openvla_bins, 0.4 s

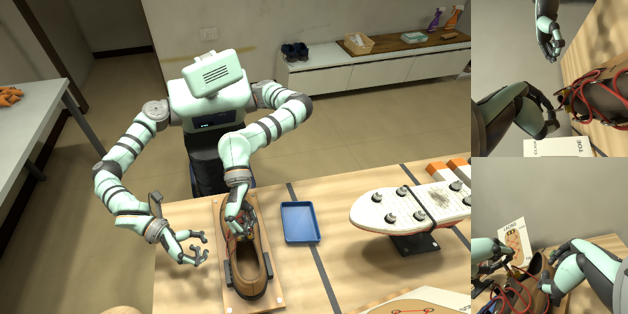R -64 212 580, 96 6 29, 17 68 -72, 6, tips 15 26 91, 15 53 92, 5 36 62. L 37 175 569, 58 80 15, 54 -52 66, 0, tips 14 -31 90, 16 -43 92, 6 -36 57. Base. Camera 705, -6 -67 -74

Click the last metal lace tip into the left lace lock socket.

128 128 128 128 128 128 18 128 128 128 128 128 128 128 128 128 129 131 130 127 127 129 1 128 128 128 128 128 128 128 128 128 128 128 128
